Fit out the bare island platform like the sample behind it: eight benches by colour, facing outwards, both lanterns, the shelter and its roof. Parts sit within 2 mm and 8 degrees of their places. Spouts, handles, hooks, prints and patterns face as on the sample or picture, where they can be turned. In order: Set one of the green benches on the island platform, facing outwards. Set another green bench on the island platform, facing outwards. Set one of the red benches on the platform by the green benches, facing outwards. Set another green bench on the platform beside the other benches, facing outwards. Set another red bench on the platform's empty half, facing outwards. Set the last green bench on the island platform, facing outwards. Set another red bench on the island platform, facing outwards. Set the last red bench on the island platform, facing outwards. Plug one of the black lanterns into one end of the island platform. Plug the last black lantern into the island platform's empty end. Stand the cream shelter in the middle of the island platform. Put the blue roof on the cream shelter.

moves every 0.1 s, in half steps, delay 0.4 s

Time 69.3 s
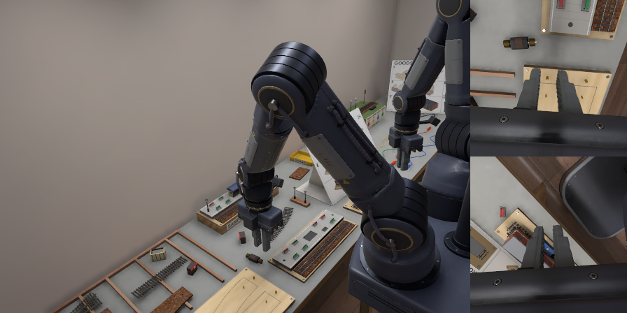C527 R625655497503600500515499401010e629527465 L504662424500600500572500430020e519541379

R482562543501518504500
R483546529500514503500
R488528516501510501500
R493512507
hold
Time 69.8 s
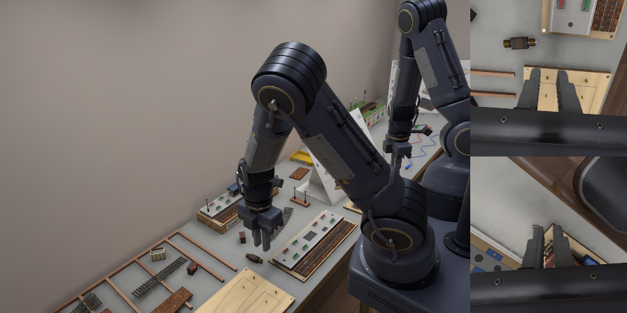C527 R626671514502600500496500400010e618538490 L504662424500600500572500430020e519541379

hold
R503506500
R501514501
R501518501
R501516499
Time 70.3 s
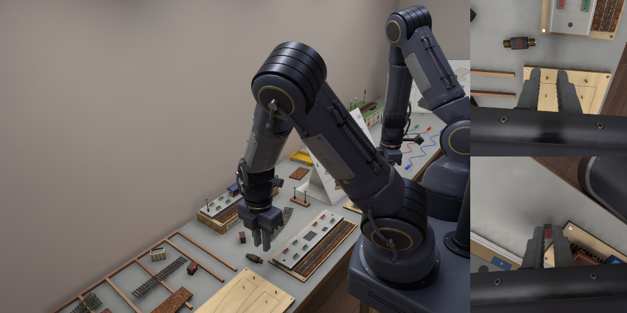C527 R623678519501600500489500401010e616544499 L505662424500600500572500430020e519541379

R501512499
R501506499
R500502500
hold
hold
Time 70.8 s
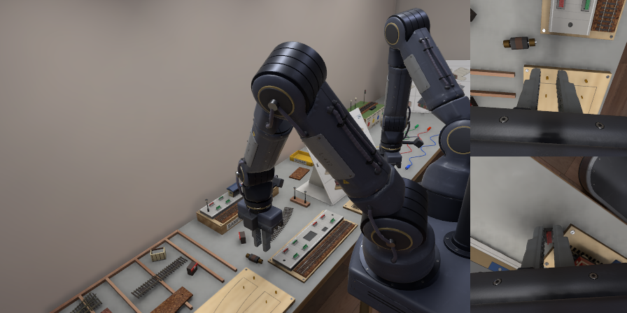C527 R624682519501600500489500401010e617547502 L504662424500600500572500430020e519541379

hold
R501500499500500500496
hold
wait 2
R501488499
R501470499
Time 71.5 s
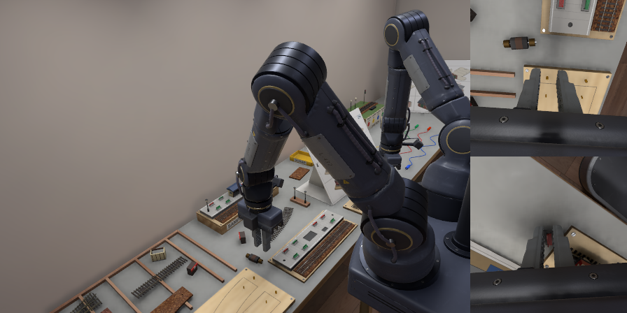C527 R623683519500600500489500401010e617547504 L505662424500600500572500430020e519541379

R508450490500498500500
R520434474500494500500
R524426455500490500500
R520426439500484500500
R512434430500482500500
